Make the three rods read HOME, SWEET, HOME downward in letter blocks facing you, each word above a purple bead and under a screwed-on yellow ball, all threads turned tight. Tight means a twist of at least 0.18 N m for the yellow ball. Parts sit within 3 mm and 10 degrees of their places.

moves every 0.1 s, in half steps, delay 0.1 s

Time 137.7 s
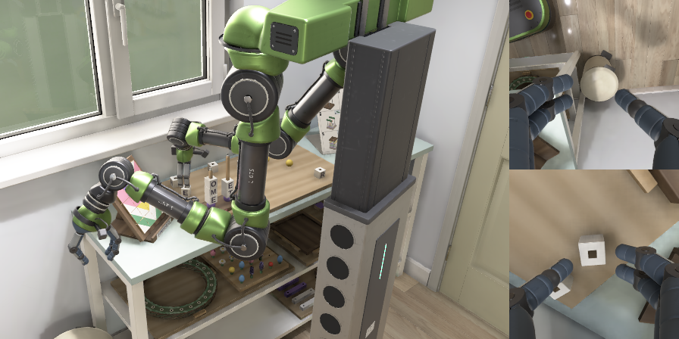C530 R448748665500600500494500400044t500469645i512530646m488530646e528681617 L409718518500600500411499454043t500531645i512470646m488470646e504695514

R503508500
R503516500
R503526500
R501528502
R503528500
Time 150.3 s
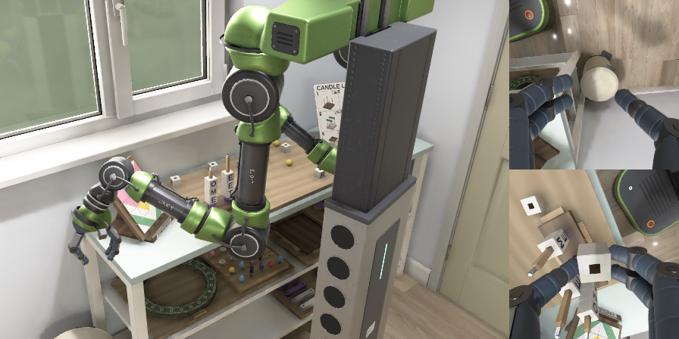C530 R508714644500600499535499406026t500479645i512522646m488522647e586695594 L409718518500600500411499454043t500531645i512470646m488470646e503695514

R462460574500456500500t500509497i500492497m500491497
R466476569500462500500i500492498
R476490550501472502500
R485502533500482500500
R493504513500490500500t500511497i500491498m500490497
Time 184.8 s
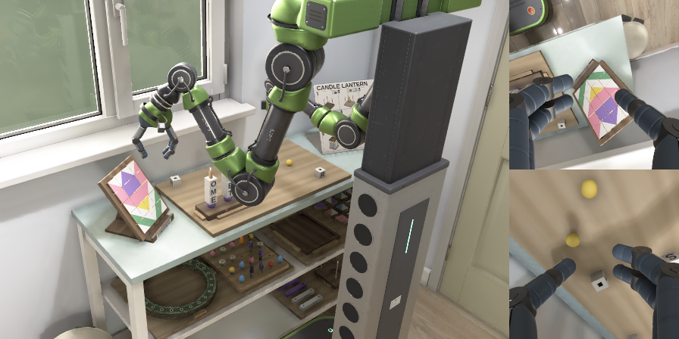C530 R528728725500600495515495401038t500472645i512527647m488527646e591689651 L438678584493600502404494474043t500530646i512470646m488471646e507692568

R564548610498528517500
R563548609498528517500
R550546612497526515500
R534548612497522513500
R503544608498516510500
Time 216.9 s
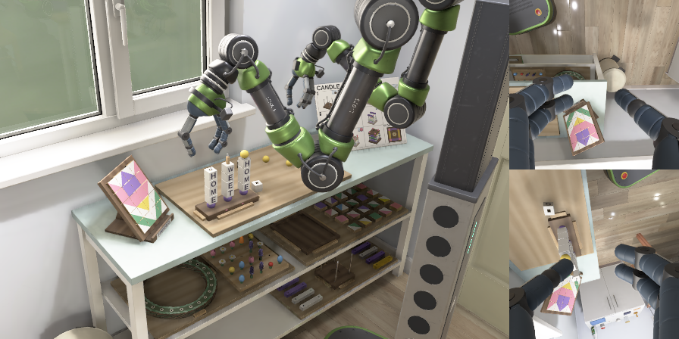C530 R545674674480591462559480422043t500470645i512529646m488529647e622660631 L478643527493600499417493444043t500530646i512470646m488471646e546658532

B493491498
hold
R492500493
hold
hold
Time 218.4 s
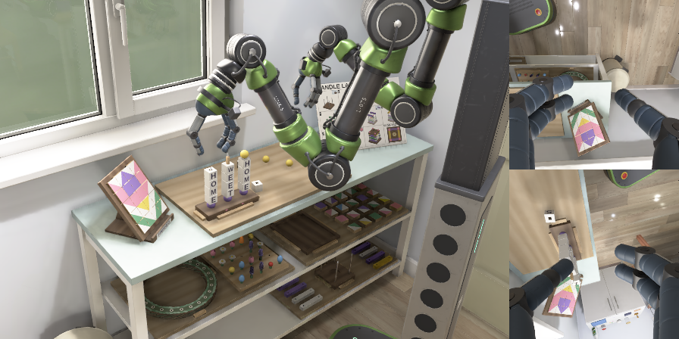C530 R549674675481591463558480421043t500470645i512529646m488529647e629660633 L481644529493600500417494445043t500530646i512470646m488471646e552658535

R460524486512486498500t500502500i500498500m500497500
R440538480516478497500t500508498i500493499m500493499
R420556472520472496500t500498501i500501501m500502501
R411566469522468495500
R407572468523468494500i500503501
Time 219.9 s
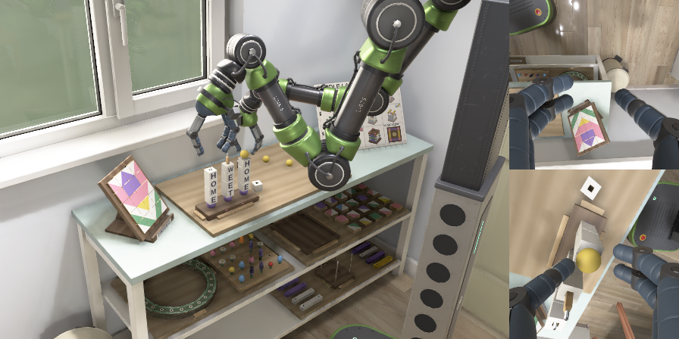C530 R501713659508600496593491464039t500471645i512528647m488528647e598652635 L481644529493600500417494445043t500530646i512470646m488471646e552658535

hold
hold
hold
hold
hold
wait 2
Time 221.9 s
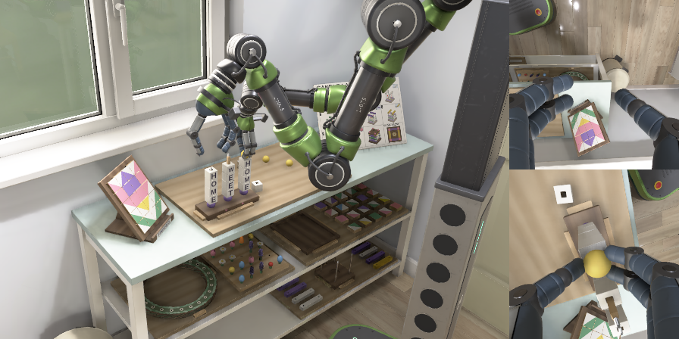C530 R500715659503600491534490406018t500483644i512519646m488519646e590647634 L481644529493600500417494445043t500530646i512470646m488471646e552658535

R504498499501644502500t500519492m500484494
R504496499500644500500i500483494
R505496496500644500500t500520491
R505496496499644498500
R505496496500644500500t500519491i500484494
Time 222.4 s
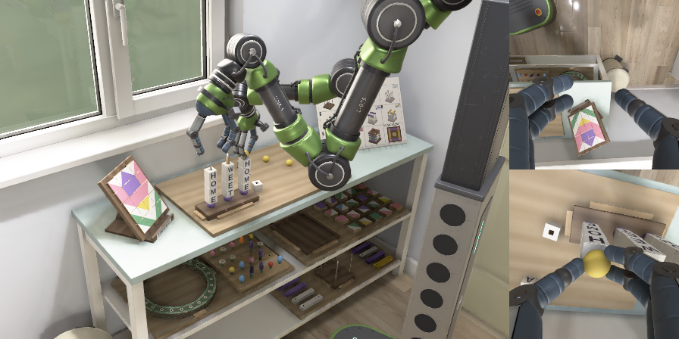C530 R501716660494600494434491425018t500483644i512518646m488518646e576637636 L481644529493600500417494445043t500530646i512470646m488471646e552658535

R505498496500644500500
R503498495500644500500
R502496496498644501500
R502496496498644501500
R500496497498646501500
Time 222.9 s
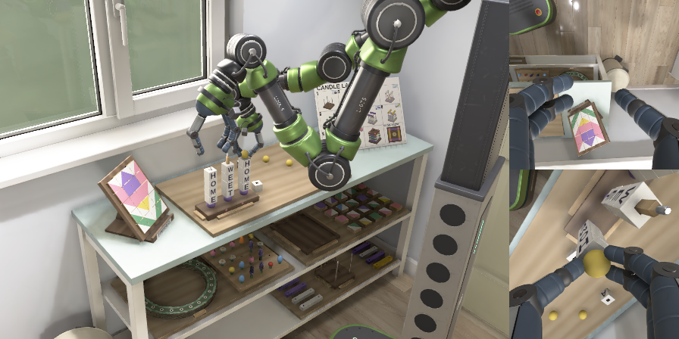C530 R501716659491600503403491522018t500483644i512518646m488518646e568628642 L481644529493600500417494445043t500530646i512470646m488471646e552658535

R500498497498646501500
R500498497498644501500
R502498499498644501500
R502496499498644501500
R500496500498644501500
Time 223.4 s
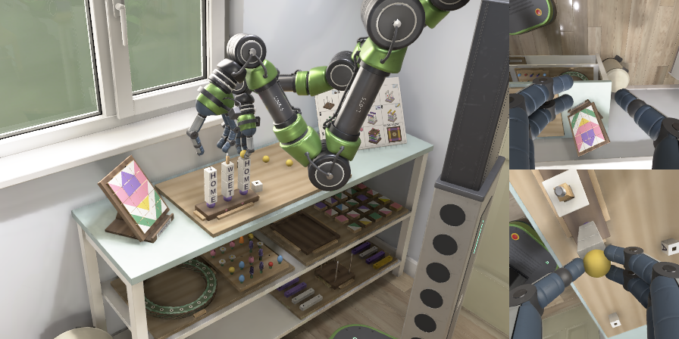C530 R500716658498599510473490596018t500483644i512518646m488518646e577637645 L481644529493600500417494445043t500530646i512470646m488471646e552658535

R500496500498644501500
R501496502500644503500
R503498503501644502500
R503498503501644502500
R503498503501642502500
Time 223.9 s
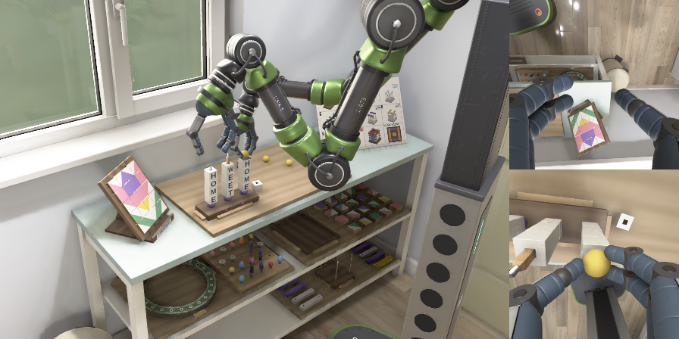C530 R500716659507600506572490569018t500483644i512518646m488518646e591647641 L481644529493600500417494445043t500530646i512470646m488471646e552658535

R503498503501636502500
R501498504503600503500
R501498504503556503500
R503498503
Rt500518493m500485494
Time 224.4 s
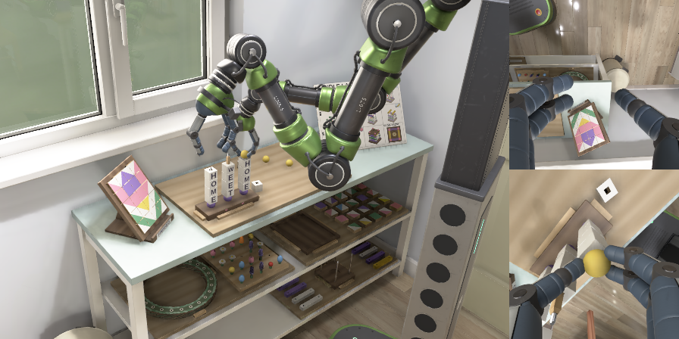C530 R500716659508600499599492491018t500483644i512519646m488518646e596651636 L481644529493600500417494445043t500530646i512470646m488471646e552658535

R503496500502500499500t500512496i500489496m500489496
hold
Rm500490496
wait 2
R504496499
hold
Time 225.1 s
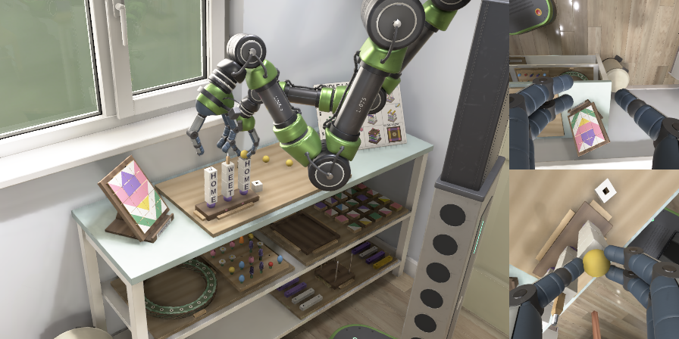C530 R500716659509600499599491489019t500482644i512518646m488518646e596651636 L481644529493600500417494445043t500530646i512470646m488471646e552658535

hold
R504496499
hold
Rt500512496i500490497m500491497
hold
Rt500507498i500494498m500494498
Rt500501500i500499500m500499500
R503496500500498500500t500499500i500501500m500501500
R503496500500496500500t500498500i500502500m500503500
R503498500500478500500t500497500i500503500m500504500
R504500499499438498500t500497500i500504500m500504500
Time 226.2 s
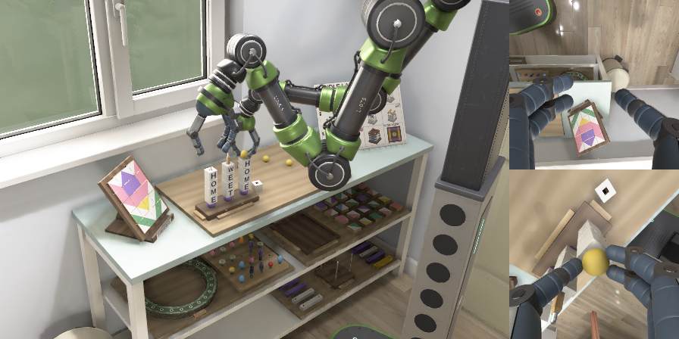C530 R500715659509600500599491490023t500480645i512520646m488520646e596651636 L481644529493600500417494445043t500530646i512470646m488471646e552658535

R505500496499396498500i500503500
R505498496500370500500t500498499
R503498497498360501500t500499499
R502498499498356501500
R503498500498356501500t500498501i500501500m500501500
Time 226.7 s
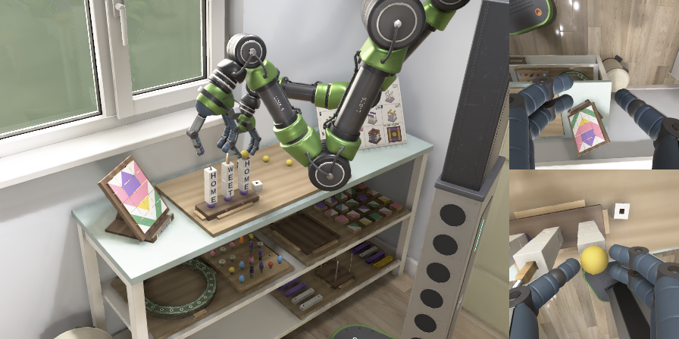C530 R500715658508599507576490565030t500477644i512524646m488523646e593648640 L481644529493600500417494445043t500530646i512470646m488471646e552658535

R504498499498356501500
R506498498497356500500t500498501i500501500m500501500
R507496499499356498500m500501500
R507496499499356498500t500499500i500501500
R506496501499356498500
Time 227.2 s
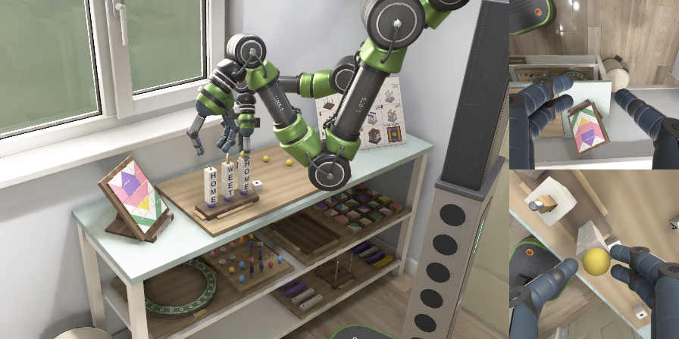C530 R501715659498600509479490597033t500475645i512525646m488525646e580639644 L481644529493600500417494445043t500530646i512470646m488471646e552658535

R506498501499356498500
R506496501499356498500
R507496502500356500500
R506496501500356500500
R507498502500356500500
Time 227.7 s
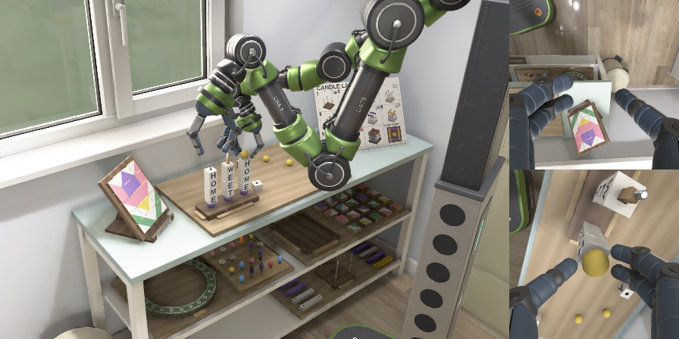C530 R501715659491600503404491528034t500474645i512525646m488525646e569628643 L481644529493600500417494445043t500530646i512470646m488471646e552658535

R504498502502356499500
R504498505502356499500
R503498503502356499500
R503498503502356499500
R501498502502356499500
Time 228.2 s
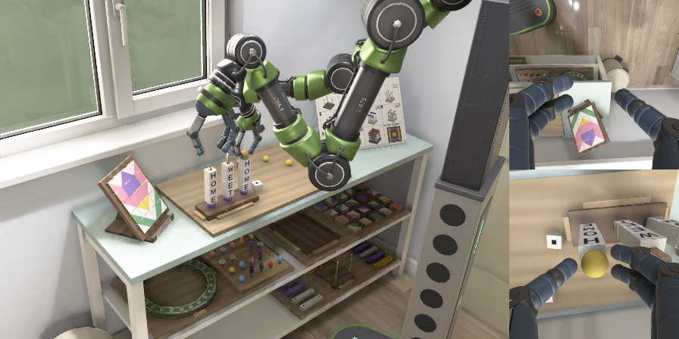C530 R501715659494600493430491429034t500474645i512525646m488525646e574635637 L481644529493600500417494445043t500530646i512470646m488471646e552658535

R501498502500356500500
R501498502500356500500
R501498502501356502500
R500498500501356502500
R502498499501358502500
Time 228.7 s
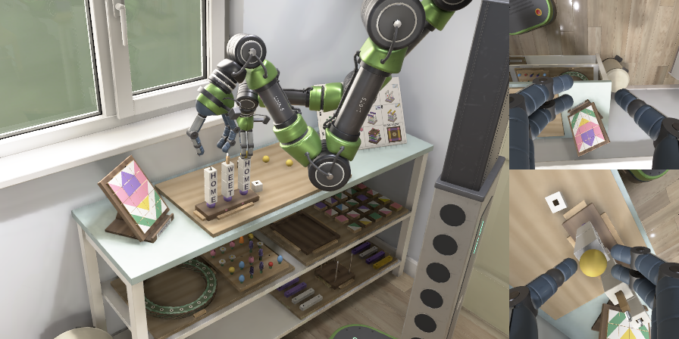C530 R500715659503600491529491405034t500474645i512525646m488525646e587646634 L481644529493600500417494445043t500530646i512470646m488471646e552658535

R502498499501360502500
R500498500500372503500
R498498501500412503500
hold
hold
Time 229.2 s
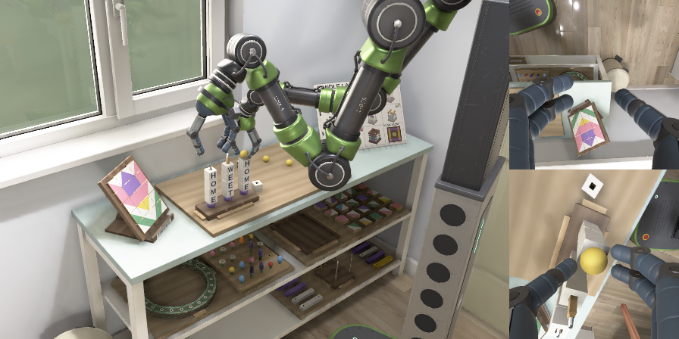C530 R500715659508600497592491463034t500474645i512525646m488525646e596651635 L481644529493600500417494445043t500530646i512470646m488471646e552658535

hold
R504500499500500500500
Rt500505500i500496500m500496500
hold
R504500502500502500500i500496500m500496500
R504500502500504500500t500505500i500496500m500496500
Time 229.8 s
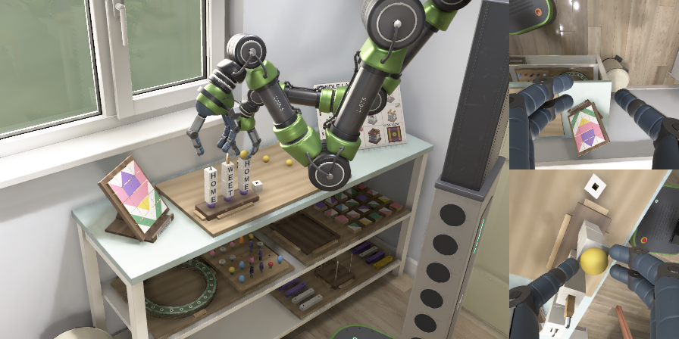C530 R500715659508600497593491465029t500477645i512523646m488523646e596651635 L481644529493600500417494445043t500530646i512470646m488471646e552658535

R503500503500516500500t500500501i500496500m500496500
R504500502500554500500t500504499i500498500m500498500
R507500502500596500500t500513495i500492497m500492497
R507500502500626500500t500518492i500489496m500489496
R505498503500638500500t500516493i500489496
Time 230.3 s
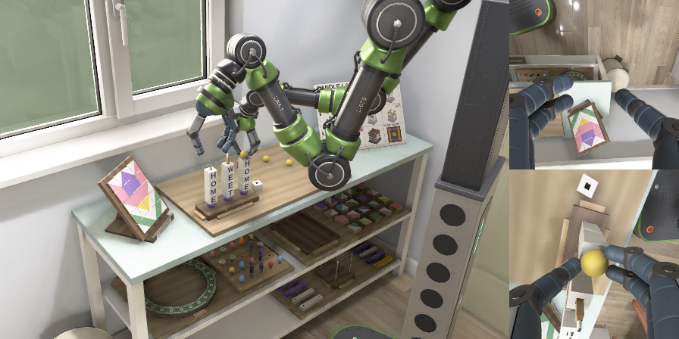C530 R500716659508600495581491442021t500480645i512519646m488518646e595650635 L481644529493600500417494445043t500530646i512470646m488471646e552658535

R505498503503644500500t500518493i500486495m500486495
R504498502503644500500t500521491i500483494m500483494
R504498502503646500500i500482493m500482493
R506498501501644502500
R506496498500644500500i500483494
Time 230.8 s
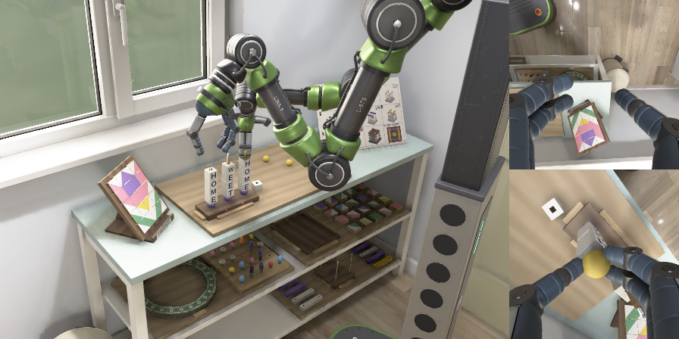C530 R501716660499600491490491401018t500482644i512517646m488518646e584644634 L481644529493600500417494445043t500530646i512470646m488471646e552658535

R506496498500644500500
R505496496499644498500t500520491i500484494m500484494
R505496496500644497500
R505496496499644498500
R505496496500644500500t500519492i500485494
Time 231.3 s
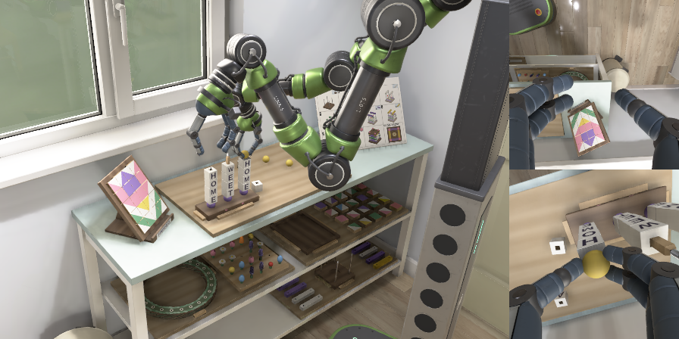C530 R501716659491600497408491462018t500482644i512517646m488517646e571632639 L481644529493600500417494445043t500530646i512470646m488471646e552658535

R503498497500644500500
R503498497500644500500
R503496497499644498500
R503496497497644500500
R502496499498644501500
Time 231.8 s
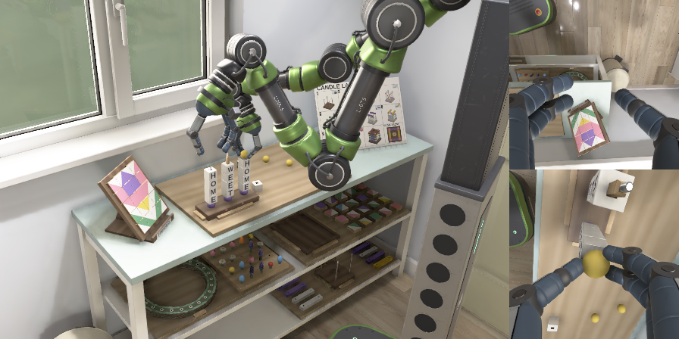C530 R501716659493600507422490562018t500482644i512517645m488517646e570630644 L481644529493600500417494445043t500530646i512470646m488471646e552658535

R502498499498644501500
R502496499498644501500i500486495m500485495
R500496500498644501500t500518493
R500496500498644501500
R501498502500646500500m500485494
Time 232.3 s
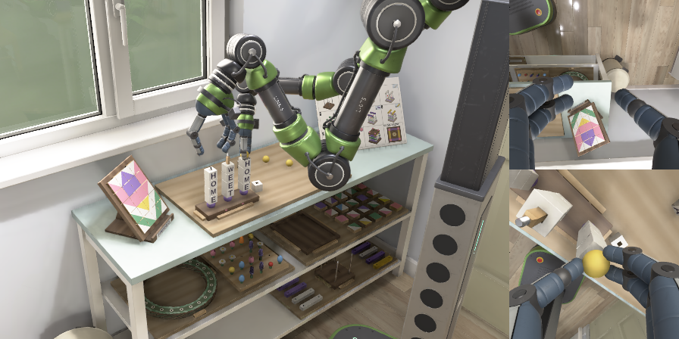C530 R500716658502600509518491598018t500482644i512517646m488517646e583642644 L481644529493600500417494445043t500530646i512470646m488471646e552658535

R501498502501646502500
R501498504501644502500t500517493i500487495m500486495
R501498504503642503500m500487495
R501498504503634503500t500516494
R501498504503596503500i500488496
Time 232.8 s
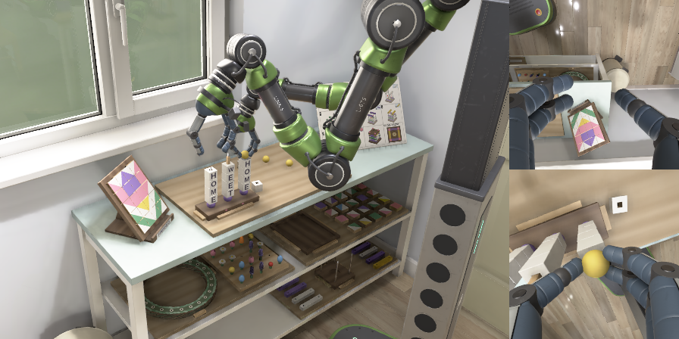C530 R500716659510600502595490531018t500482645i512517646m488517646e594649639 L481644529493600500417494445043t500530646i512470646m488471646e552658535

R501496502503552503500
R501498502
hold
hold
hold
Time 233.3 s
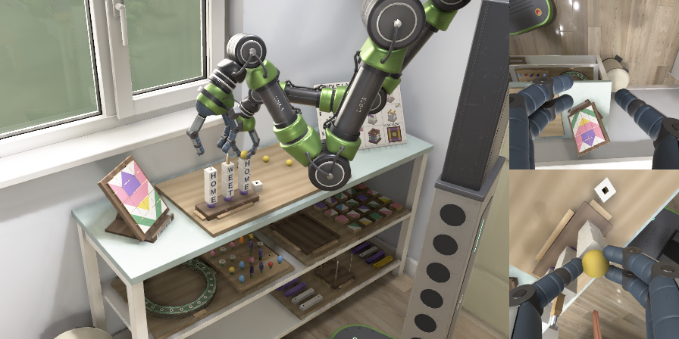C530 R500716659508600499599491488018t500482645i512517646m488517646e596651636 L481644529493600500417494445043t500530646i512470646m488471646e552658535

R503496500500498500500t500508497i500494498m500494498
Rt500500499i500499500m500499500
R503498500500496500500t500498500i500501500m500501500
R503498500500488500500t500498500i500503500m500503500
R503498497500452500500t500497500i500504500m500504500
R505498496500410500500t500497500i500504500m500504500
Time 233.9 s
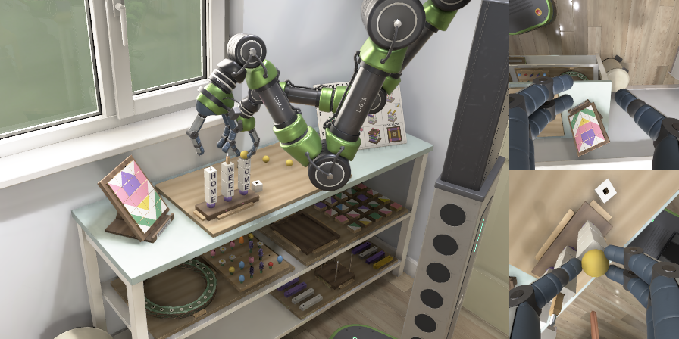C530 R500716659509600499599491491023t500479645i512519646m488519646e596651636 L481644529493600500417494445043t500530646i512470646m488471646e552658535

R505500496500376500500
R503500497500362500500t500498500i500502500m500502500
R502498499498356501500t500498500i500502500m500502500
R504496499498356501500
R504496499498354501500
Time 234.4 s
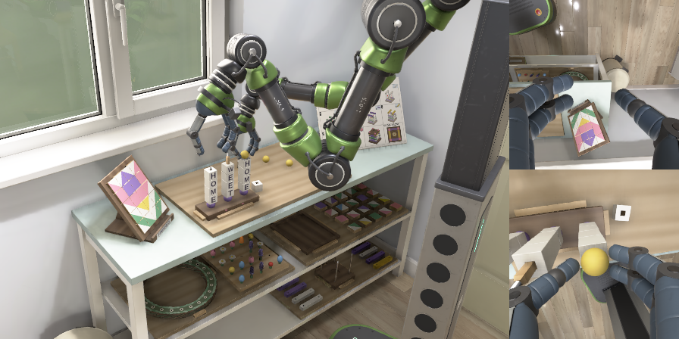C530 R500716658507600507573490567030t500476645i512523646m488523646e591647640 L481644529493600500417494445043t500530646i512470646m488471646e552658535

R504496499500356500500
R504498499499356498500m500501500
R507498499499356498500
R507498499499356498500
R507496502499356498500
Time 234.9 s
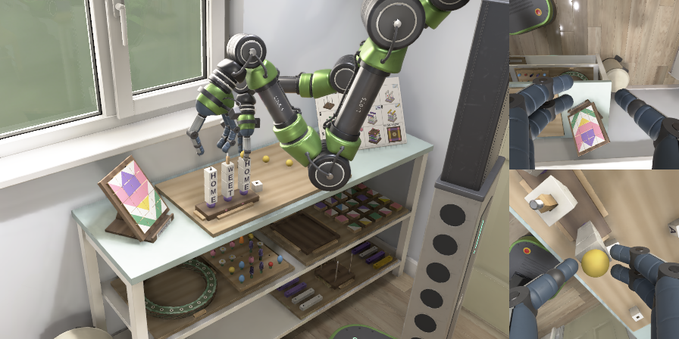C530 R500716659498600510475490596033t500475645i512524646m488525646e578637645 L481644529493600500417494445043t500530646i512470646m488471646e552658535

R506496501499356498500
R507496502499356498500
R506496501499356498500
R505496503500356500500
R504496502500356500500
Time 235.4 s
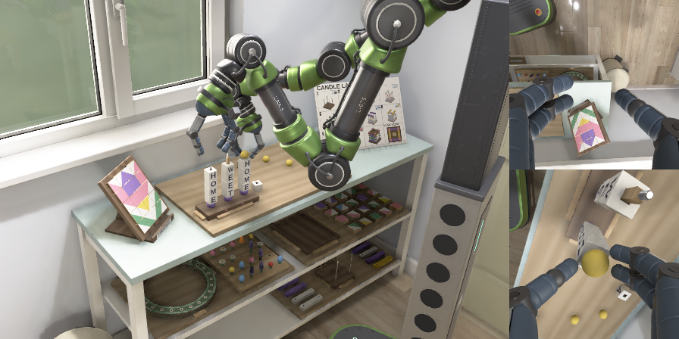C530 R501716659491600502403491524033t500475645i512524646m488525646e568628643 L481644529493600500417494445043t500530646i512470646m488471646e552658535

R505498503502356499500
R504498502502356499500
R503498503502356499500
R501500502500356500500
R503500503501356502500
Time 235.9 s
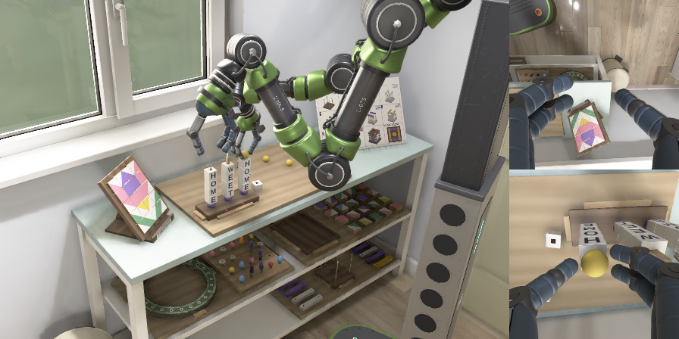C530 R501716659494600493433491426033t500475645i512524646m488525646e575636636 L481644529493600500417494445043t500530646i512470646m488471646e552658535

R501500502501356502500
R501498502501356502500
R500498500501356502500
R502498499501356502500
R502498499501358502500
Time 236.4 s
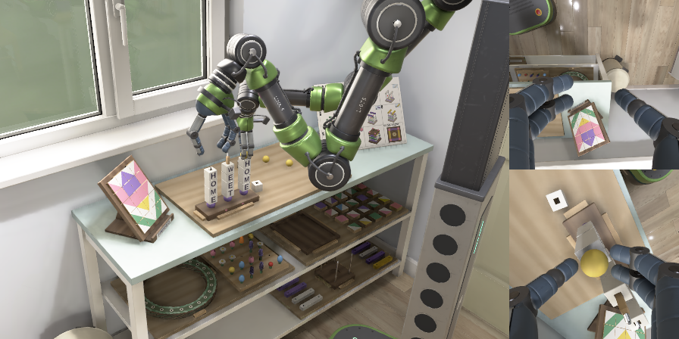C530 R500716659503600491533490406033t500475645i512524646m488525646e589647634 L481644529493600500417494445043t500530646i512470646m488471646e552658535

R500498500501364502500
R500498500501400502500
R500498503500444503500
hold
hold
